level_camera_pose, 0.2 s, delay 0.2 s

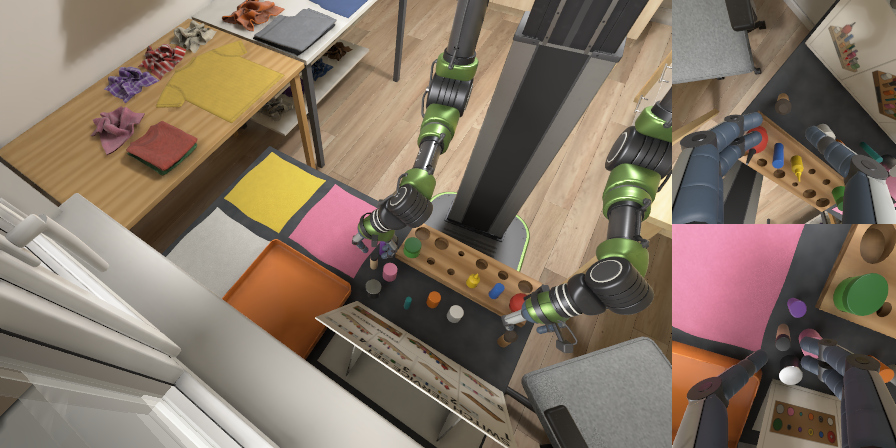R 48 893 455, 0 100 -1, 99 0 -16, 35, tips 0 -27 146, 12 26 147, -12 26 147. L 367 837 229, -1 100 0, -100 -1 -4, 47, tips 0 33 146, 12 -32 146, -12 -32 147. Base. Camera 1000, -6 85 52, 100 7 0
R512723364500600499599500484035t500500500i500500500m500500500 L592709307499600500400499496047t500500500i500500500m500500500 B500500500

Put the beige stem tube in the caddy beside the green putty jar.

R511733364500600499599500483036
